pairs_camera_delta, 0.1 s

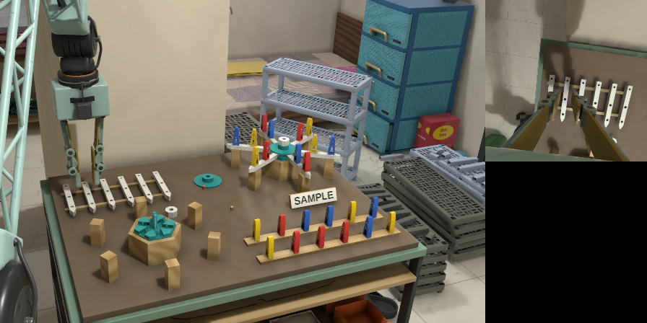R -380 33 1430, -5 89 45, 92 -13 36, 30. Base. Camera 1538, 5 -89 -45

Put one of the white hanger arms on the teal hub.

position x=-1 y=+7 z=+3 rotation rx=+0.1 ry=+0.0 rz=+0.0 | base forward=+0 left=+0 turn_left=+0.0
